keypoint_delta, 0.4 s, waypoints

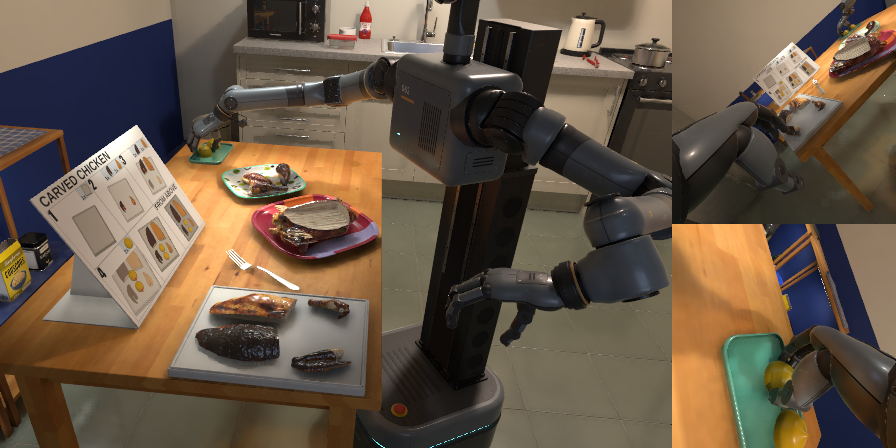R -426 637 1662, -17 94 30, -86 1 -51, 41, tips 16 18 123, 26 75 125, 6 75 125, -15 70 121. L 247 490 603, -28 95 11, 89 30 -34, 68, tips 17 -4 124, 27 -89 125, 6 -89 124, -16 -89 121. Base. Camera 1411, 2 48 88, 100 -5 0

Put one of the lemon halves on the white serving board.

R501453497486501492512500507t501510499i499492499m500497499r500500500 L500500500504501499496499502t500500499i500500500m500500500r500500500 B500500500
